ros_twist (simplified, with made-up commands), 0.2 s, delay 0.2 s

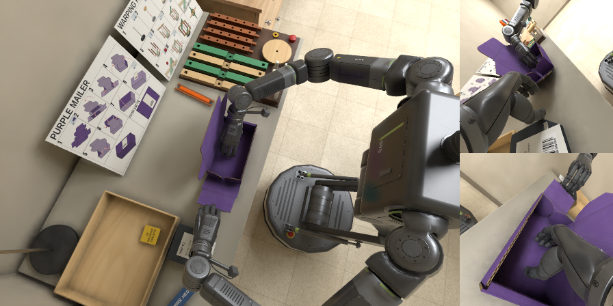R 490 -31 17, 1 0 -100, -3 100 0, 62, tips 16 8 124, 21 87 125, 4 83 125, -13 86 121, -27 87 110. L 476 278 78, 14 -24 -96, -2 97 -24, 42, tips 15 -20 124, 21 -77 125, 4 -77 125, -13 -78 122, -28 -80 109. Base. Camera 400 316 999, 9 -30 -95, -95 -30 0

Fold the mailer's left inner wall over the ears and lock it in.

right_twist: {linear: {x: 0.000, y: 0.000, z: 0.000}, angular: {x: 0.00, y: 0.00, z: 0.00}}
right_gripper: {position: 0.060}
right_thumb: {thumb_x: 0.000, thumb_y: 0.000, thumb_z: 0.000}
right_index: {index_x: 0.000, index_y: 0.000, index_z: 0.000}
right_middle: {middle_x: 0.000, middle_y: 0.000, middle_z: 0.000}
right_ring: {ring_x: 0.000, ring_y: 0.000, ring_z: 0.000}
right_little: {little_x: 0.000, little_y: 0.000, little_z: 0.000}
left_twist: {linear: {x: 0.006, y: -0.124, z: 0.085}, angular: {x: -0.02, y: -0.04, z: 0.01}}
left_gripper: {position: 0.051}
left_thumb: {thumb_x: 0.000, thumb_y: 0.000, thumb_z: 0.000}
left_index: {index_x: 0.000, index_y: -0.005, index_z: -0.001}
left_middle: {middle_x: 0.001, middle_y: -0.009, middle_z: 0.001}
left_ring: {ring_x: 0.000, ring_y: 0.000, ring_z: 0.000}
left_little: {little_x: 0.000, little_y: 0.000, little_z: 0.000}
cmd_vel: {linear: {x: 0.000, y: 0.000}, angular: {z: 0.00}}
